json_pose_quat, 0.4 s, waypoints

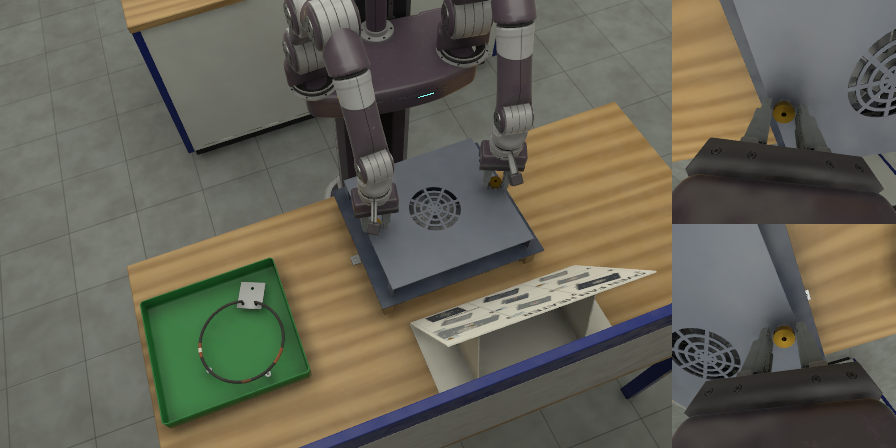R 441 -134 147, -1 0 -100, -9 -100 1, 35. L 403 164 147, 0 0 -100, -31 -95 0, 35. Base. Camera 1088 -286 1277, -51 5 -86, 22 97 -7
{"right": {"position": [0.441, -0.134, 0.147], "rotation": [0.002, 0.999, -0.044, -0.006], "gripper": 0.035}, "left": {"position": [0.403, 0.164, 0.147], "rotation": [0.001, -0.988, 0.155, -0.001], "gripper": 0.035}, "base": [0.000, 0.000, 0.000]}

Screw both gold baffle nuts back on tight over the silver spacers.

{"right": {"rotation": [0.003, 0.931, -0.365, -0.003], "gripper": 0.000}, "left": {"rotation": [-0.002, -0.886, 0.464, 0.003], "gripper": 0.000}, "base": [0.000, 0.000, 0.001]}
